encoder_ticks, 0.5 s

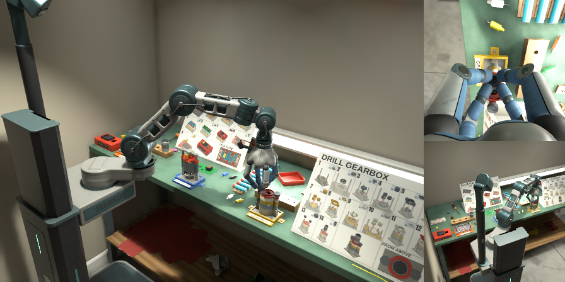R joints 51 12 37 70 0 74 -20, 375 -550 120, 0 0 -100, 73 -69 0, 17, tips 0 -18 156, 18 0 156, 0 19 156, -18 0 156. Torso joints 576. Base. Camera -603 -1081 791, 72 56 -41, 62 -78 1
2628,2190,2466,2839,2048,2887,1819,17,0,-18,156,18,0,156,0,19,156,-18,0,156,576,0,0,2048

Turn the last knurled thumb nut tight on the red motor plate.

2546,2299,2486,2810,2050,2896,2511,0,0,-10,152,4,0,149,-1,2,148,-2,0,147,576,0,0,2048
